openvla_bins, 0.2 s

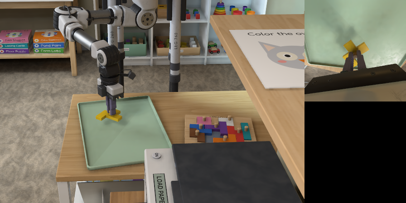R -153 34 1587, 0 87 49, 58 40 -71, 12. Base. Camera 903, 1 -87 -50

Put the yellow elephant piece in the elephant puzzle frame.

150 123 120 129 122 124 0 128 128 128
